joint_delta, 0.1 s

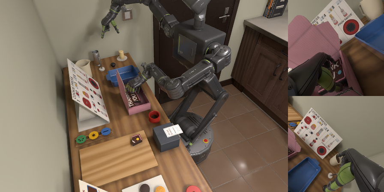R joints 0 116 20 105 106 -66 24, 436 -398 350, 0 0 -100, 100 0 0, 72, tips 15 -12 123, 15 106 124, 6 43 74, -10 40 66, -21 39 60. L joints 73 1 -102 99 18 -88 100, 455 -122 32, 28 -4 -96, -95 13 -28, 44, tips 16 -6 124, 15 -87 125, 6 -43 74, -10 -40 66, -21 -39 60. Torso joints 442. Base. Camera 862 814 942, -34 -64 -68, -85 52 -6

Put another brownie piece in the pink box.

R500500500500500500500499t500500500i500500500m500500500r500500500l500500500 L502501503505502495499498t500498500i500500500m500500500r500500499l500500500 B500500500
